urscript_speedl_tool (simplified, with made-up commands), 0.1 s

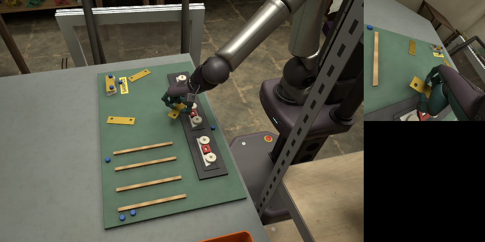R -10 679 651, -1 100 0, -88 -1 48, 16, tips 17 25 107, 17 68 108, 6 45 63, -10 43 56, -22 42 51. Base. Camera 737, 1 75 66, 100 -1 0

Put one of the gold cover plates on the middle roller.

speedl(in_tool([-0.020, -0.048, 0.001, 0.01, 0.01, -0.73]), a=5)
rq_move(253)
set_thumb([0.000, 0.000, 0.000])
set_index([0.000, 0.000, 0.000])
set_middle([0.000, 0.000, 0.000])
set_ring([0.000, 0.000, 0.000])
set_little([0.000, 0.000, 0.000])
set_base([0.000, 0.000, 0.00])
